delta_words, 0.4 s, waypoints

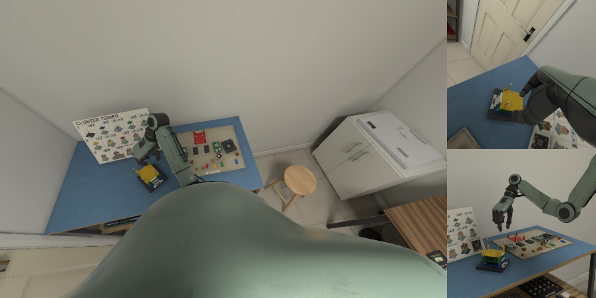R -380 703 362, -3 100 2, -88 -2 -48, 24, tips 19 26 149, 20 85 150, 8 52 89, -13 49 79. Base. Camera 912, 0 85 53, 100 0 0

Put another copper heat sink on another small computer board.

R right 56 down 1 away 16 cw 17 close 11t500507499i500494499m500500500r500500500 B500500500
